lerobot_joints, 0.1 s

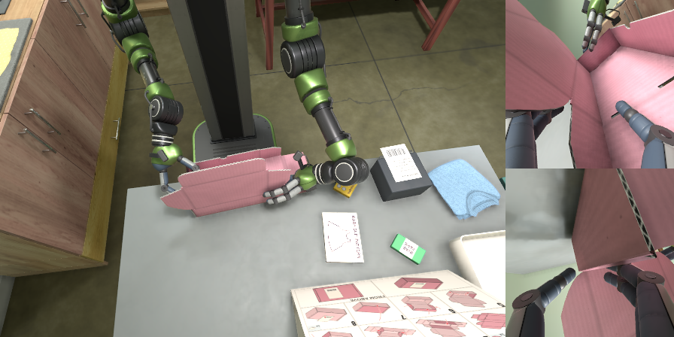R joints -19 -22 111 -49 -42 -42, 503 -111 78, 78 44 -45, -40 90 18, 40, tips 0 -29 146, 12 28 147, -12 28 147. L joints 13 17 61 41 -109 -68, 526 117 47, 15 -97 -21, -68 5 -73, 75, tips 0 47 145, 12 -45 147, -12 -45 147. Torso joints 659. Base. Camera 843 67 819, -46 1 -89, 12 99 -5
{"right_j1.pos": -18.9, "right_j2.pos": -22.3, "right_j3.pos": 110.5, "right_j4.pos": -49.1, "right_j5.pos": -41.8, "right_j6.pos": -41.7, "right_grip.pos": 31, "right_thumb_x.pos": 0.0, "right_thumb_y.pos": -29.1, "right_thumb_z.pos": 145.7, "right_index_x.pos": 11.5, "right_index_y.pos": 27.5, "right_index_z.pos": 146.9, "right_middle_x.pos": -11.5, "right_middle_y.pos": 27.7, "right_middle_z.pos": 146.6, "left_j1.pos": 13.2, "left_j2.pos": 17.1, "left_j3.pos": 60.8, "left_j4.pos": 40.7, "left_j5.pos": -109.5, "left_j6.pos": -67.8, "left_grip.pos": 59, "left_thumb_x.pos": 0.0, "left_thumb_y.pos": 46.6, "left_thumb_z.pos": 145.0, "left_index_x.pos": 11.5, "left_index_y.pos": -45.3, "left_index_z.pos": 147.0, "left_middle_x.pos": -11.5, "left_middle_y.pos": -45.1, "left_middle_z.pos": 147.0, "t1.pos": 659.2, "forward.pos": 0.0, "left.pos": 0.0, "turn_left.pos": 0.0}

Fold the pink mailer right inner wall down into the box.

{"right_j1.pos": -14.6, "right_j2.pos": -20.8, "right_j3.pos": 105.3, "right_j4.pos": -48.8, "right_j5.pos": -31.6, "right_j6.pos": -41.2, "right_grip.pos": 31, "right_thumb_x.pos": 0.0, "right_thumb_y.pos": -29.2, "right_thumb_z.pos": 145.6, "right_index_x.pos": 11.5, "right_index_y.pos": 27.8, "right_index_z.pos": 146.8, "right_middle_x.pos": -11.5, "right_middle_y.pos": 27.9, "right_middle_z.pos": 146.5, "left_j1.pos": 13.4, "left_j2.pos": 17.0, "left_j3.pos": 59.7, "left_j4.pos": 40.7, "left_j5.pos": -107.8, "left_j6.pos": -69.5, "left_grip.pos": 68, "left_thumb_x.pos": 0.0, "left_thumb_y.pos": 57.5, "left_thumb_z.pos": 143.6, "left_index_x.pos": 11.5, "left_index_y.pos": -45.6, "left_index_z.pos": 147.3, "left_middle_x.pos": -11.5, "left_middle_y.pos": -45.4, "left_middle_z.pos": 147.1, "t1.pos": 658.5, "forward.pos": -0.1, "left.pos": 0.1, "turn_left.pos": 0.0}
